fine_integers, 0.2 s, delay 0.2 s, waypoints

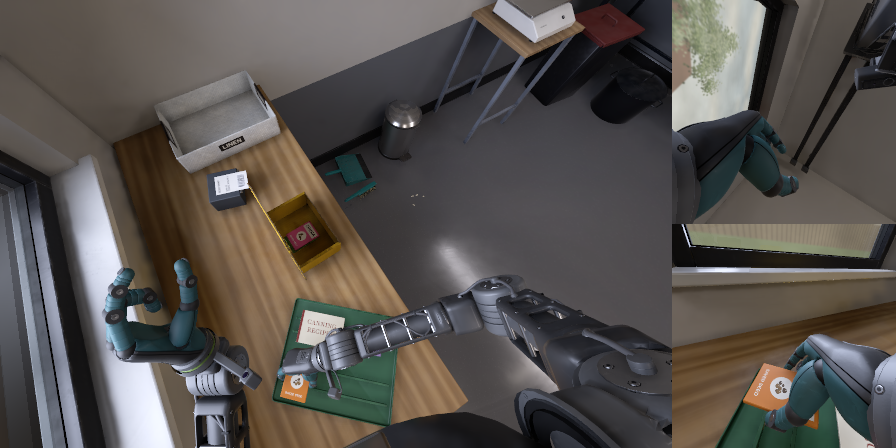R 140 123 66, -41 28 -86, 56 83 0, 44, tips 15 6 124, 15 86 125, 6 44 68, -10 40 59. L 346 147 595, 71 -46 54, 12 -67 -73, 25, tips 15 -19 124, 16 -75 126, 6 -44 74, -10 -40 66. Base. Head -22 68. Camera 213 -21 896, 35 -14 -93, -37 -93 0
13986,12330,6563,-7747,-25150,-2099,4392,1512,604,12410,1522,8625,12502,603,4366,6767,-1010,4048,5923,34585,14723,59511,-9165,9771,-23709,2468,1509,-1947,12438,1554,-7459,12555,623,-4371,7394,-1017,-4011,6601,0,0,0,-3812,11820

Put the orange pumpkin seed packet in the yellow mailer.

13954,12320,9112,-7732,-25146,-2095,2904,1608,1460,12409,1577,7773,12495,604,4468,6483,-1009,4124,5799,34588,14717,59515,-9252,9826,-23670,2441,1506,-1962,12462,1498,-7396,12516,623,-4372,7405,-1018,-4021,6567,24,-1,1,-3812,11820
